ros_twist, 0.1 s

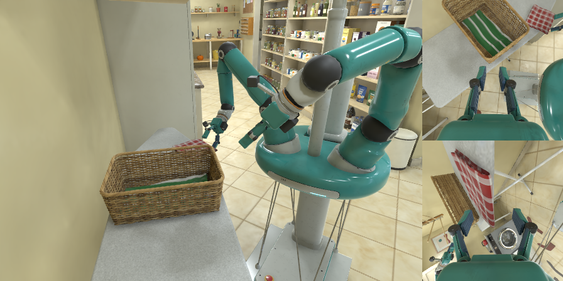R 170 -459 887, 86 8 -50, -50 17 -85, 79. L 519 -75 1145, 6 -64 -77, -100 -9 0, 27. Camera 1051 191 1426, -73 -53 -43, -58 82 -3

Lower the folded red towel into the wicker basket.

right_twist: {linear: {x: 0.086, y: 0.015, z: 0.006}, angular: {x: 0.01, y: 0.00, z: -0.09}}
right_gripper: {position: 0.066}
left_twist: {linear: {x: 0.000, y: 0.000, z: 0.000}, angular: {x: 0.00, y: 0.00, z: 0.00}}
left_gripper: {position: 0.027}
